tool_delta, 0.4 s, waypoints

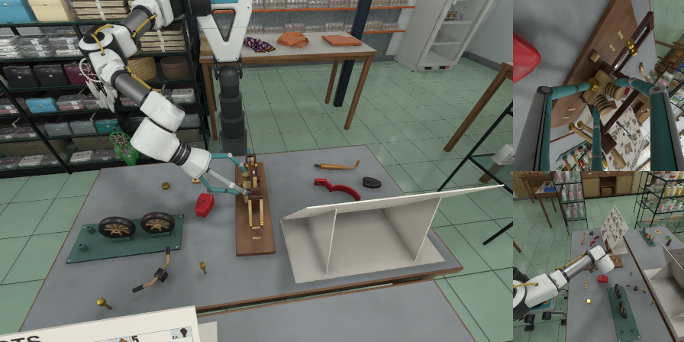R -43 528 477, 70 70 11, 69 -71 12, 60, tips 0 -27 200, 37 22 200, -36 15 199. Base. Camera 1411, 0 69 72, 100 0 0

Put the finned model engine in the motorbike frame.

R499498499517502498485t500501500i492498499m508500499 B499499500
